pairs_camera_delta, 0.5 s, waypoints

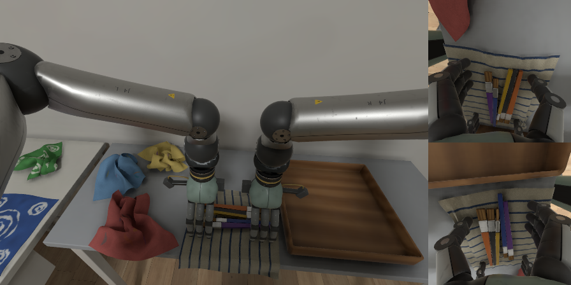R 125 205 570, 0 82 57, -9 56 -82, 99, tips 0 -60 145, 23 56 147, 0 56 147, -23 56 147. L -30 197 581, -2 82 57, 10 -56 82, 103, tips 0 62 145, 23 -59 147, 0 -59 147, -23 -59 147. Base. Camera 552, 0 -76 -65

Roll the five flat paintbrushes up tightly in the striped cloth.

R: position x=+1 y=+0 z=+6 rotation rx=-1.0 ry=+0.0 rz=+0.0 grip=+1 thumb thumb_x=+0 thumb_y=+0 thumb_z=-1 index index_x=+0 index_y=+0 index_z=+0 middle middle_x=+0 middle_y=+0 middle_z=+0 ring ring_x=+0 ring_y=+0 ring_z=+0 | L: position x=-1 y=-1 z=+6 rotation rx=-1.0 ry=-0.3 rz=+0.3 grip=+1 thumb thumb_x=+0 thumb_y=+0 thumb_z=+1 index index_x=+0 index_y=+0 index_z=+0 middle middle_x=+0 middle_y=+0 middle_z=+0 ring ring_x=+0 ring_y=+0 ring_z=+0 | base forward=+0 left=+0 turn_left=+0.0
